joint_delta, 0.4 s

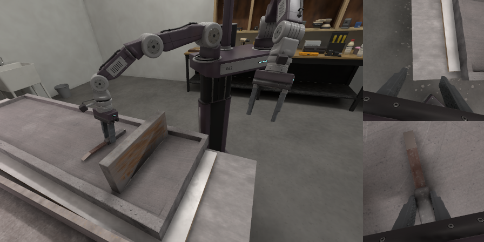R joints 83 85 37 6 49 -33, 153 -743 71, 10 -14 -98, -80 -60 0, 31. L joints -39 50 80 19 27 -36, 471 -195 224, 22 -36 -91, -86 -51 0, 70. Torso joints 894. Camera 832 -608 540, -79 26 -56, 35 93 -7

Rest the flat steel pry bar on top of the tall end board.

R500478530500492499470 L500500501501499499500
